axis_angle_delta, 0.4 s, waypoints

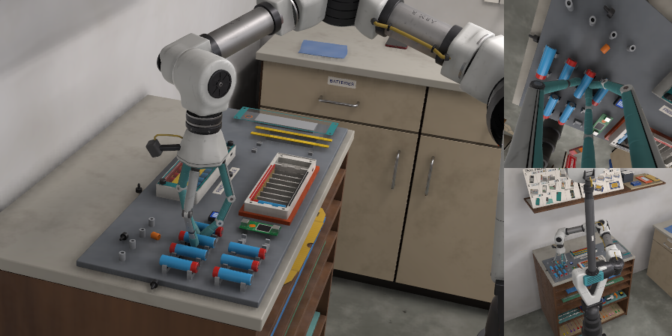R 555 26 35, 0 0 -100, 4 -100 0, 11, tips 0 -22 199, 5 5 198, -5 5 198. Base. Camera 109 1169 757, 27 -86 -43, -94 -33 7

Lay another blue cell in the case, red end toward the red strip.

position: -0.8 -2.5 3.2; gripper: 0.0; thumb: 0.0 1.3 -0.4; index: -1.2 -1.1 -0.6; middle: 1.1 -1.0 -0.5
base: 0.0 0.0 0.0
